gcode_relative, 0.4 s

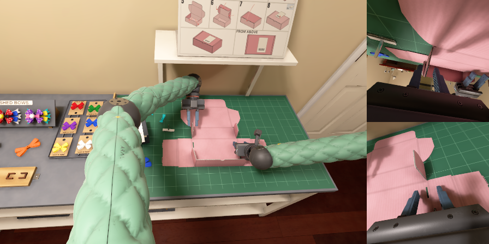R 682 -133 28, 69 -1 -72, -1 -100 0, 44. L 780 96 59, -82 1 -57, -1 -100 0, 27. Base. Camera 249 223 796, 59 -9 -80, -5 -100 7

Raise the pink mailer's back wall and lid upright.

T1 G91 G1 X0.4 Y-0.5 Z-0.5
T2 G91 G1 X0.1 Y-0.7 Z-21.1 A0.1 B0.3 C0.1 S0.3
